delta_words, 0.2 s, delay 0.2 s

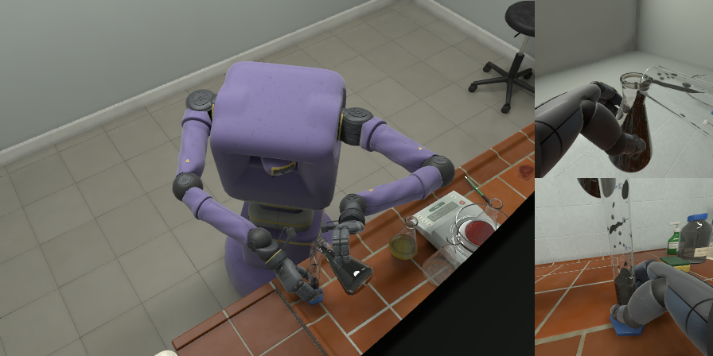R 99 1253 689, 77 63 -9, 7 -22 -97, 20, tips 18 23 105, 26 58 106, 7 58 106. L 152 1021 632, -2 23 -97, 26 94 21, 47, tips 21 -4 106, 26 -66 107, 7 -66 107. Camera 1291, -2 75 66, 100 3 0

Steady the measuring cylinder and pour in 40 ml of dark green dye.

R down 1 tipaway 0 close 15t500508498i500494498m500497499 L up 1 tipaway 0 close 15t500451485i500532486m500520494
